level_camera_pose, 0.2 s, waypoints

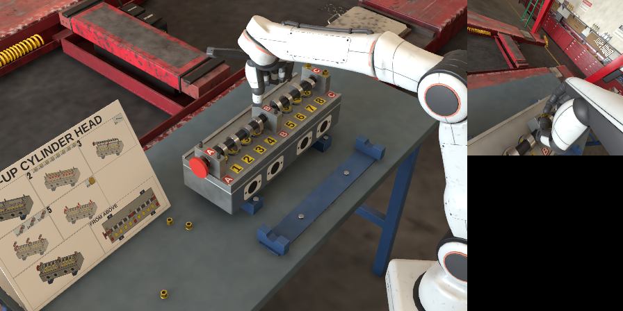R 66 974 1249, 0 100 0, 19 0 98, 2, tips 25 49 154, 26 80 156, 9 64 90, -15 61 80, -31 60 73. Base. Camera 1178, 0 68 73, 100 0 0
R517744562500600500519500598002t500500500i500500500m500500500r500500500l500500500 B500500500

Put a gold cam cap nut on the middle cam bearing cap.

R516744562500600500519500598000t501506498i501494497m500500501l501500500
